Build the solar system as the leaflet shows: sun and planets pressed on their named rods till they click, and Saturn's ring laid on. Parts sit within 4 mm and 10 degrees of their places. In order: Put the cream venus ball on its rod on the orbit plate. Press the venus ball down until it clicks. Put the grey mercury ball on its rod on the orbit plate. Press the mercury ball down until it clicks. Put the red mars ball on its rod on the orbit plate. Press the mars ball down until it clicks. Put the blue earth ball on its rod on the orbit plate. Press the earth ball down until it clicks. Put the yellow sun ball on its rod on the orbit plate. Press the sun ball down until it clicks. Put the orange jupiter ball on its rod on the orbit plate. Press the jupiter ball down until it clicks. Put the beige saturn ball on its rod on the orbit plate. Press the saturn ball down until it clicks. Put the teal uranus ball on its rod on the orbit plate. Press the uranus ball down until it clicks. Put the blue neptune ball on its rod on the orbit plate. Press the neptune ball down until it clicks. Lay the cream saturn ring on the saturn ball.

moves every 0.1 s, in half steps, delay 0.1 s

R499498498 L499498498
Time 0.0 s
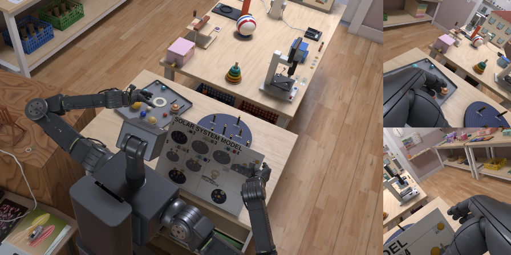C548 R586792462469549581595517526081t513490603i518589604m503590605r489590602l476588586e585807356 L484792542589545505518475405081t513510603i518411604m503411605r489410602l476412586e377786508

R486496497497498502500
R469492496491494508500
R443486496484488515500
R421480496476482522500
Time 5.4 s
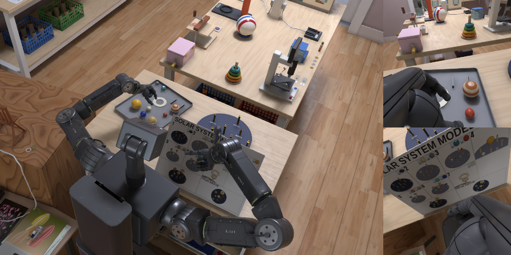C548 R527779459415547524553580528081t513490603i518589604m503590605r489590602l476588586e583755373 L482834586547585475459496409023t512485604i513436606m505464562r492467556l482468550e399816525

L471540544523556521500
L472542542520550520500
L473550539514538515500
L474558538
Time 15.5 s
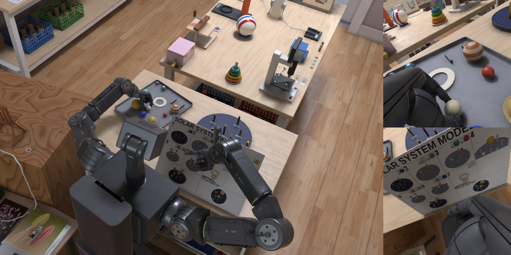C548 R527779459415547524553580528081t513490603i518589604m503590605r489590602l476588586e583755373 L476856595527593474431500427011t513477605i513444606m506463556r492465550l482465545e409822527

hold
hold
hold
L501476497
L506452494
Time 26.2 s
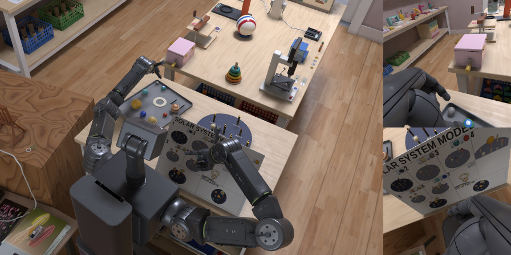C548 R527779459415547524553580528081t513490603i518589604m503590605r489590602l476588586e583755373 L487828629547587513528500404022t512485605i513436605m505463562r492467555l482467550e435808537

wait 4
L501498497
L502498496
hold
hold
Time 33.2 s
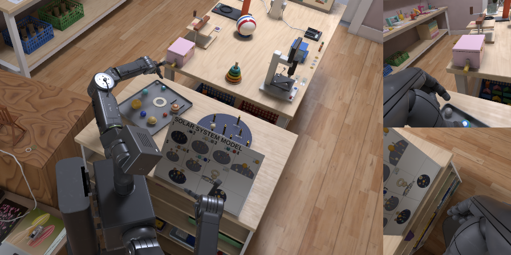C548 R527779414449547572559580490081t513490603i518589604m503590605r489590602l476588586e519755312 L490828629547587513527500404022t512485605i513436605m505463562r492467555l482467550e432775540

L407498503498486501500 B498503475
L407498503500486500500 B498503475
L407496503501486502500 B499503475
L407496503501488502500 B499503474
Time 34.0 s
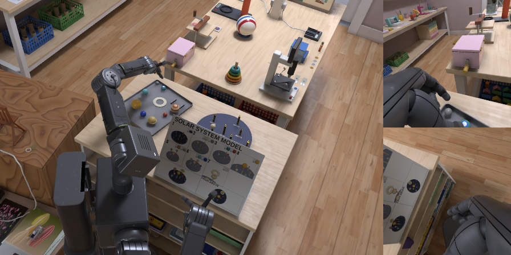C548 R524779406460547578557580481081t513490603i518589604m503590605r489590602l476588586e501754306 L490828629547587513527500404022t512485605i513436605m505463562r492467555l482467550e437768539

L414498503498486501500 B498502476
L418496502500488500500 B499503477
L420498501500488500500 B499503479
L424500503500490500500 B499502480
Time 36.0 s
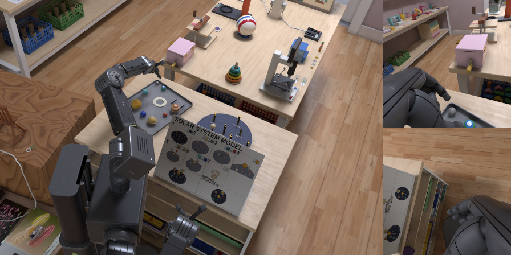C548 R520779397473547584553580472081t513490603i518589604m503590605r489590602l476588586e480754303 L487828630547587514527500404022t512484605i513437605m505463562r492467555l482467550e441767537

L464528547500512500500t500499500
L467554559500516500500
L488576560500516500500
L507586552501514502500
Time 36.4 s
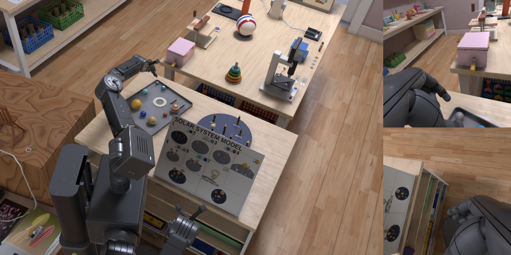C548 R519779397473547584553580472081t513490603i518589604m503590605r489590602l476588586e480755303 L482835638548587509520499402020t513483605i513438605m505463562r492467555l482467550e440783541

L519582540501510502500
L521572529
L515556519
L509542511
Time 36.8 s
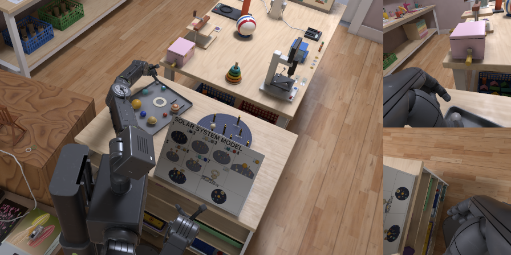C548 R520779397473547584553580472081t513490603i518589604m503590605r489590602l476588586e480755302 L485847643549587507515499401020t513483605i513438605m505463562r492467555l482467550e449795546

L503526505
L500512500501500502500
hold
hold
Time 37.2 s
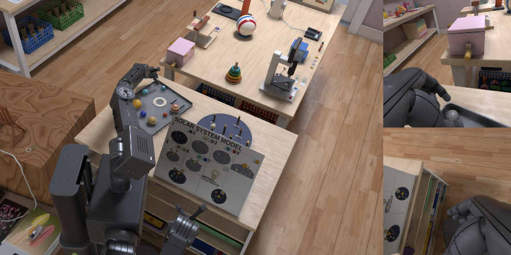C548 R520779397473547584553580472081t513490603i518589604m503590605r489590602l476588586e480755302 L485851644548587507515500401020t513483605i513438605m505463562r492467555l482467550e451798546

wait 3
L502498499
hold
hold
L501496497
hold
hold
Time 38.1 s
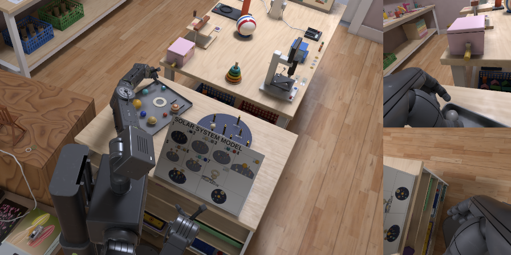C548 R520779397473547584553580472081t513490603i518589604m503590605r489590602l476588586e480755303 L486851644548588507515500401020t513483605i513438605m505463562r492467555l482467550e451798546

hold
L499500498
L499504498
L501508497
L501510497
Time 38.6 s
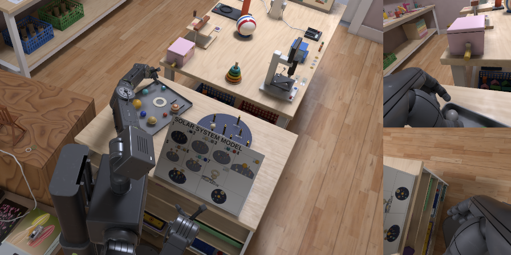C548 R520779397473547584553580472081t513490603i518589604m503590605r489590602l476588586e480755303 L486851644548588507515500401020t513483605i513438605m505463562r492467555l482467550e451798546

L500512496
L500514496
L500512496
L500510496
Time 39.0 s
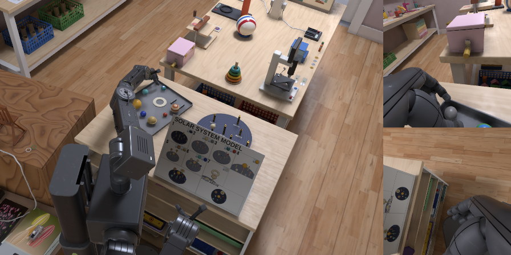C548 R520779397473547584553580472081t513490603i518589604m503590605r489590602l476588586e480755303 L486854644548588507515500401020t513483605i513438605m505463562r492467555l482467550e451799546

L499506498
L499504498
hold
L498500494
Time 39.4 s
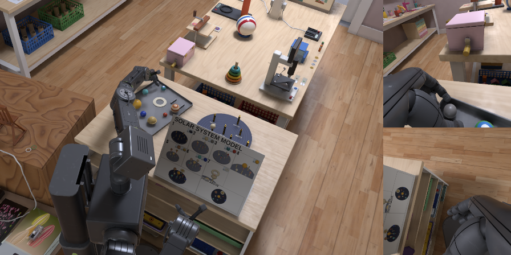C548 R520779397473547584553580472081t513490603i518589604m503590605r489590602l476588586e480755303 L486855644548588507515500401020t513483605i513438605m505463562r492467555l482467550e452800546

L500498493
L499498491
L500498493
L500498493
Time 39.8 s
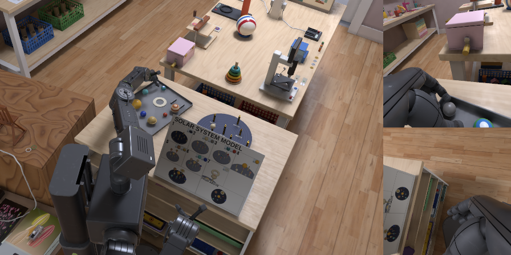C548 R520779397473547584553580472081t513490603i518589604m503590605r489590602l476588586e480755303 L486855643548588507515500401020t513483605i513438605m505463562r492467555l482467550e450799546

hold
hold
hold
hold
L498498497
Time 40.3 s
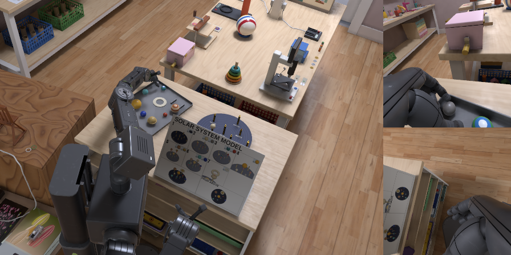C548 R520779397473547584553580472081t513490603i518589604m503590605r489590602l476588586e480755303 L486855643548588507515500401020t513483605i513438605m505463562r492467555l482467550e450799546

L498498494
L499498491
L500498488
L500498486
L499498484
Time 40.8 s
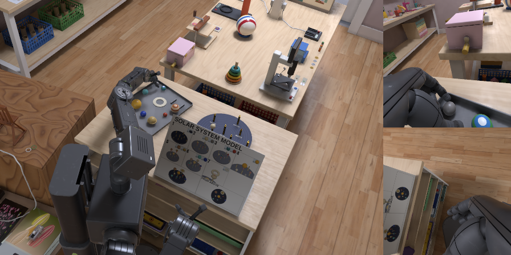C548 R520779397473547584553580472081t513490603i518589604m503590605r489590602l476588586e480755303 L486855641548588507515500401020t513483605i513438605m505463562r492467555l482467550e448797545

L499498484
L500496486
L501498487
L501498490
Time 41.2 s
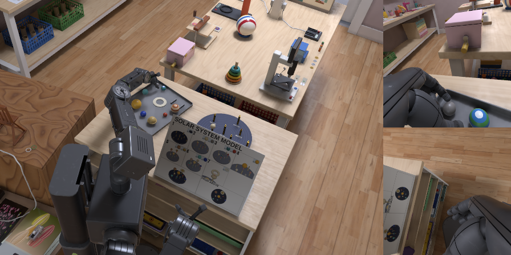C548 R520779397473547584553580472081t513490603i518589604m503590605r489590602l476588586e480754303 L486855639548588508515500401020t513483605i513438605m505463562r492467555l482467550e446795545

hold
L499498498
L499498506
L496500509
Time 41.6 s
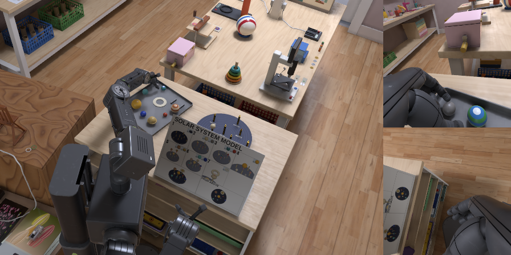C548 R520779397473547584553580472081t513490603i518589604m503590605r489590602l476588586e480754303 L486855639548588507515500401020t513483605i513438605m505463562r492467555l482467550e446795544

L496502512
L493502512
L495504510
L496506505
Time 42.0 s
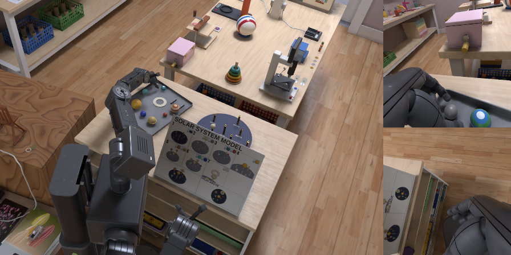C548 R520779397473547584553580472081t513490603i518589604m503590605r489590602l476588586e480754303 L485856641548588507515500401020t513483605i513438605m505463562r492467555l482467550e448798545

L498506501
hold
hold
hold
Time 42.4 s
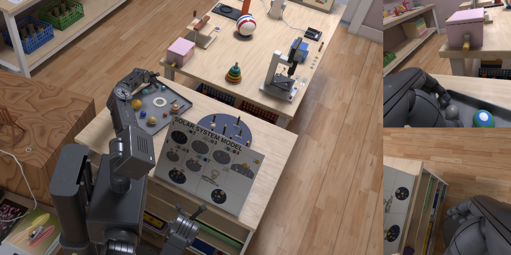C548 R520779397473547584553580472081t513490603i518589604m503590605r489590602l476588586e480755303 L485857641548588507515500401020t513483605i513438605m505463562r492467555l482467550e448799545

L498504497t500499500i500501500
L498506497t500494499i500505499m500500499
L498506497t500497500i500503500m501500500
Lt500495500i500505500m500500501
Lt500496500m500500501
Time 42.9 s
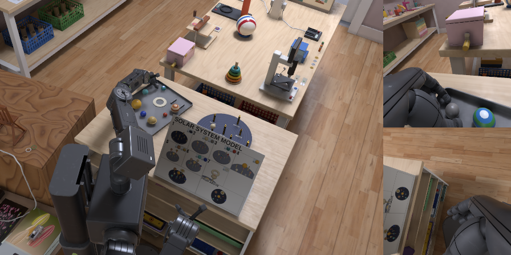C548 R520779397473547584553580472081t513490603i518589604m503590605r489590602l476588586e480754303 L485858641548588507515500401015t513480604i513441605m506463562r492467555l482467550e448799545

Lt500496500i500505500
L499498498t500496500i500505500
Lt500496500i500505500
Lt500498499i500503499
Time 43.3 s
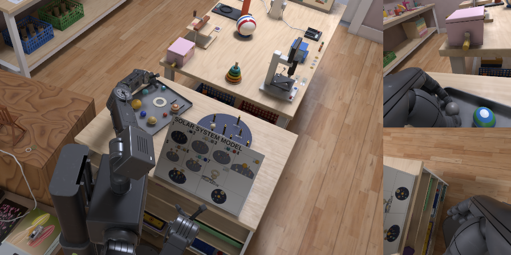C548 R520779397473547584553580472081t513490603i518589604m503590605r489590602l476588586e480754303 L485858641548588507515500401009t513476605i513446606m505464563r492467555l482467550e448799545

Lt500494498i501506498m500500498r500499499l500500499
Lm500500497r500500497l500500498
Lt501492498i501507498
Lm500500497r500500498l501500498
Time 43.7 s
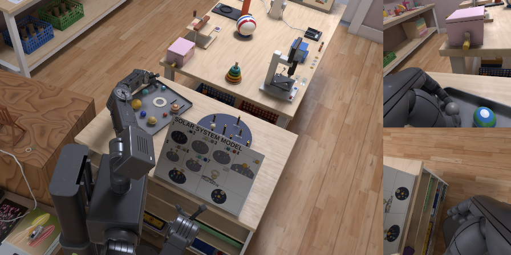C548 R520779397473547584553580472081t513490603i518589604m503590605r489590602l476588586e480754303 L485858641548588507515500401008t513476604i513447605m505463561r492466553l482467548e448799545

Lm500500497r500500498l501499498
Lt500493499r500500498
Lm500500497r500499498l500500498
hold
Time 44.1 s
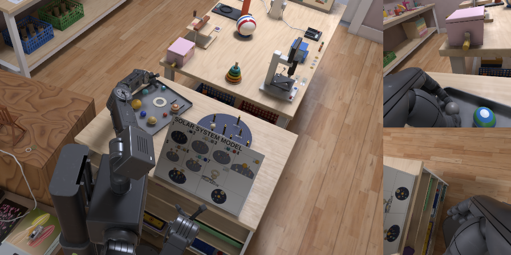C548 R520779397473547584553580472081t513490603i518589604m503590605r489590602l476588586e480755303 L485858641548588507515500401008t513475604i513447605m506463557r492466551l483466546e448799545

hold
L499494498
L499488498
L499474498
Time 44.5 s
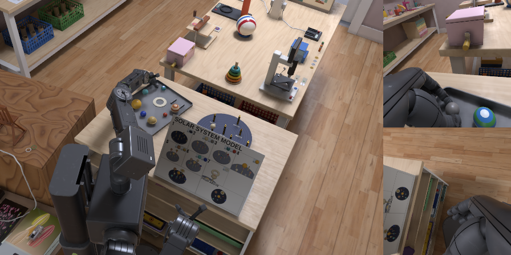C548 R520779397473547584553580472081t513490603i518589604m503590605r489590602l476588586e480755303 L485858641548588507515500401008t513475605i513447605m506463556r492465550l482467545e448799545

L499456498500502500500
L501424497500504500500
L507394496502506499500
L519372493502508499500
